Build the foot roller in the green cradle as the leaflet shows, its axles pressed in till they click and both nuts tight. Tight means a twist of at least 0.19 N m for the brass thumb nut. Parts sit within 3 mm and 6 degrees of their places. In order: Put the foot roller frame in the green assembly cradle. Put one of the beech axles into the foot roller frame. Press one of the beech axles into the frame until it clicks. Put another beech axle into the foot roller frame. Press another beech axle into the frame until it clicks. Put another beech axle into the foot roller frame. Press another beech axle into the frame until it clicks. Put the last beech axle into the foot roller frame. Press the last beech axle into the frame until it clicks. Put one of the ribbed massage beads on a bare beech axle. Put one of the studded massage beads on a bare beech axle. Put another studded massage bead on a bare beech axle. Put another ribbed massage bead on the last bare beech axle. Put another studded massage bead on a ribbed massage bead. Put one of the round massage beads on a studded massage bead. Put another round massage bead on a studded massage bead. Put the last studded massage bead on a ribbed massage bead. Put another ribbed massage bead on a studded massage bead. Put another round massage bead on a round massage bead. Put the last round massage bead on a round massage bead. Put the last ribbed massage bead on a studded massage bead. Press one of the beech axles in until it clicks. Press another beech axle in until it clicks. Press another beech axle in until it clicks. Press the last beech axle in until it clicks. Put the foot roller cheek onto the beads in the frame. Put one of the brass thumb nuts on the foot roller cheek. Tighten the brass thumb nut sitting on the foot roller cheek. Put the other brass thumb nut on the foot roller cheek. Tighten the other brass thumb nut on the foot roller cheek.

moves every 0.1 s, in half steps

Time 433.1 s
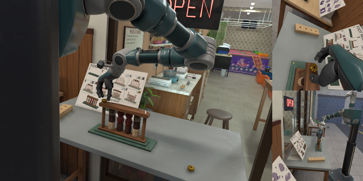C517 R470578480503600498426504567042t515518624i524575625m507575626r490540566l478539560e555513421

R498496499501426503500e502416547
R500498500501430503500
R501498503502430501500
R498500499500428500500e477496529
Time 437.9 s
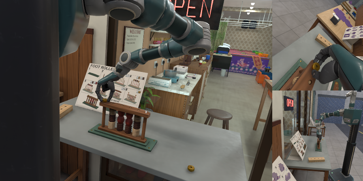C517 R471582480503600498403503525018t515531624i524564625m505564625r490543556l478542550e553501431

R496498494502566501500e522504473
R496498494500566500500
R496498494500566500500
R496500494501572498500
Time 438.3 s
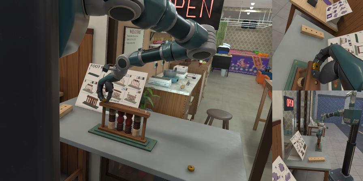C517 R471582480502600497426503567018t515531624i524564625m506564625r490543556l478542550e556504426

R495500496501580498500
R497500496501588498500
R498498499501592498500
R498500499501596498500e456556512
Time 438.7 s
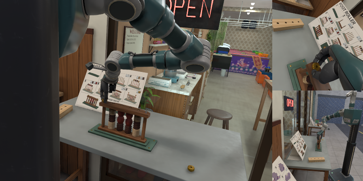C517 R470582480500600497471503596018t515531624i524564625m506564625r490543556l478542550e552515423

R498500499498596499500
R496500498498596499500
R496500498499596497500
R498500499499586497500e431546524
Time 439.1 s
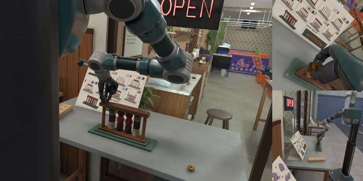C517 R470582480498600497545504589018t516531624i524564625m506564625r490543556l478542550e540527427

R498500499499570497500
R498498499501544498500
hold
R499498497501504498500
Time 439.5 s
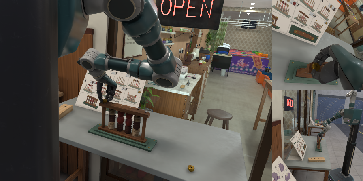C517 R470582480498600498567503574018t516531624i524564625m506564625r490543556l478542550e532532430

hold
R499498497t501510498
Rt500504499i500498500m500497499
R499496497t500500499i500501500m500501500
Rt500499500
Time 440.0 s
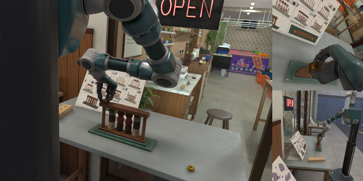C517 R470582480498600498567503574020t516529624i524564625m506564625r490543556l478542550e531532430

Rt500499500i500502500m500502500
Rt500499500i500503500m500503500
Rt500497500i500504500m500505500
Rt499491500i500508500m500509500r500498504l500498504
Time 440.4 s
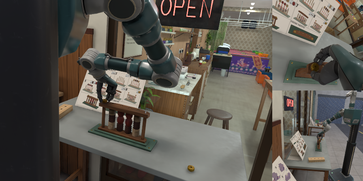C517 R470582480498600498567503574026t516526624i524568625m506567625r490543556l478542550e531532430

Rt499491500l500499503
Rt499494500r500498507l501498506
Rt500498500i500502500l501499503
Rm501501500r500500504l500500502
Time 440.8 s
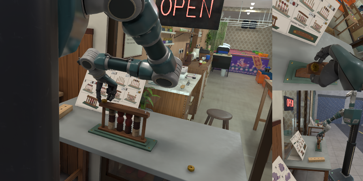C517 R470582480498600498567503574041t515518624i524574625m506574625r490540563l479539556e531532430

Rr500500502l500500502
R498494499r500500502
R499486497r500500502
R499482497500480500500l501500502
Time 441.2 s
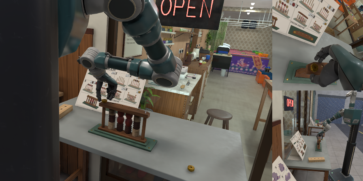C517 R470580480498600498567503574042t515518624i524575625m507575625r490541565l478539558e531532430

R497484496500452500500e542468496
R499490497500424500500e566452487
R499494497500404500500e580440476
R499496497500392500500
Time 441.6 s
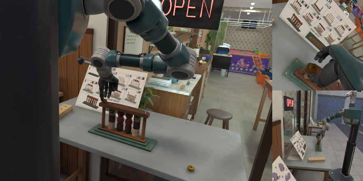C517 R470579480500600497525503597042t515518624i524575625m507575625r490541566l479539559e543524428

R497496496502388501500
R497498496501392503500
R497498496499398502500e544432492
R496498498501406503500
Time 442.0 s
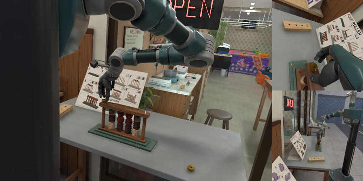C517 R470579479503600497444504583042t515518624i524575625m507575625r490541566l479539559e554511423

R497496501501418503500e514438518
R500498500501426503500
R499496502502430501500
R499498502502430501500
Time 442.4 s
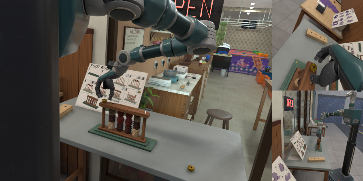C517 R471579480503600498412504548042t515518624i524575625m507575625r490541566l479539559e556501428

R497498501500430500500
R498500499500426500500
R496500498500414500500
R497500496500406500500
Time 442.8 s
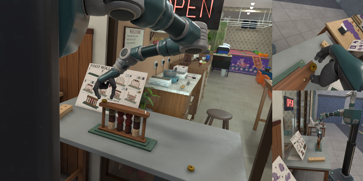C517 R471578480503600500401503487042t515518624i524575625m507575625r490541566l479539559e551501433

R497498496500412500500
R496498498502426501500
R497500496500456500500
R499500497
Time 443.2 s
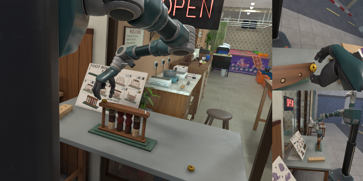C517 R470578480502600502415502448042t515518624i524575625m507575625r490541566l479539559e543504440

hold
hold
R499514497t500502500i500498500m500498500
R501524498t500508500i500492500m500492500
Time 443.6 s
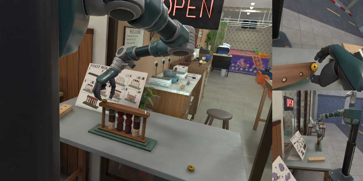C517 R471580480502600501415503447040t515519624i524574625m507574625r490541566l479539559e542505440

R499520497t500511500i500489500m500489500
R498506499t500511500i500490500m500490500
Rt500502500i499500500m499500500
Rt501503499i499501499m500500499r500500498l500500498
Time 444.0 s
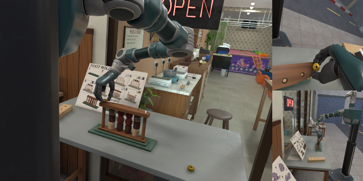C517 R471582480502600501415503447023t515528624i523566625m506567625r490541566l479539559e542506440

Rt501508497i499498499m500498498r500500497
R499500497500502500500t501509497i500496499m500496498l501500497
R499500497500522500500t501509497i500493499m500493498r500500497
R499498497500544500500t500506499i500495499m500494499r500500497l501500498
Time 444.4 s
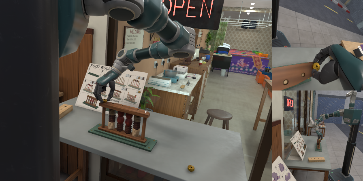C517 R471582480502600501410502456019t516532623i524565625m507567624r490541562l479539556e543506439

R499498497501566498500t500504499i499497499m500495499l500500498e542486467
R499498497500580500500t500505499i499497499r500500497l500500498
R499498497502586501500t501507498m499495498l500500498
R500500496500584500500t502510497i499495499m499494498r500501497l500501498
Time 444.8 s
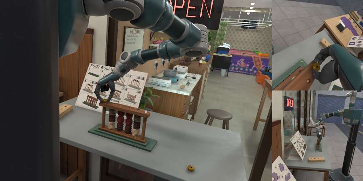C517 R471582480503600500401503510019t515531623i523565625m506567625r491540559l479540554e551504432

R498498495500576500500l500501498
R498498495500570500500t502509498i499494499m500492498r499501498l500501498
R498500495500568500500r499501498
R498500495500570500500l500501499
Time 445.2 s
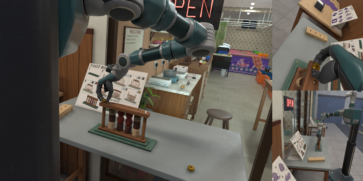C517 R471582480503600498418503557019t516532623i523565625m506566625r490542557l479541551e555502427

R500500496500574500500r500501499
R500500496500582500500r500501499
R501500498501588498500
R501502498501590498500
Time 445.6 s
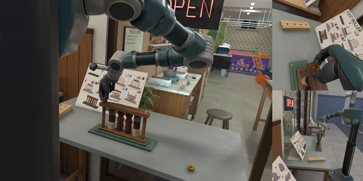C517 R470582480500600497463503593019t516532623i523565625m506566625r490543556l478542551e554512423

R500502500499592497500
R500502500499592497500
R501502498499592497500
R501502498501590498500t499508498m500495498r500501500e435550524
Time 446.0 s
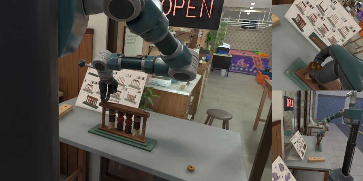C517 R470582480498600497526503596019t517531624i523565625m506565625r490543556l478542551e544524425

R501502498499584497500t498509497m500494498
R503502499499572497500t498510497
R501502498498554499500
R501500498501528498500t500511497
